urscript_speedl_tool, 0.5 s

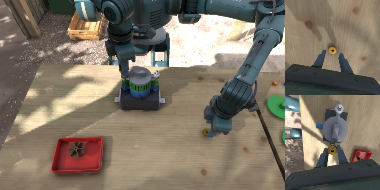R -53 451 430, 0 100 0, 36 0 -93, 28. L 249 589 285, 0 100 1, -16 1 -99, 42. Base. Camera 640, 2 81 58, 100 -2 0

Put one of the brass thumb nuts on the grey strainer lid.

speedl(in_tool([0.001, -0.002, 0.000, 0.00, 0.00, 0.06]), a=5) # right
rq_move(156) # right
speedl(in_tool([0.000, 0.000, 0.000, 0.00, 0.00, 0.00]), a=5) # left
rq_move(157) # left
set_base([0.000, 0.000, 0.000])
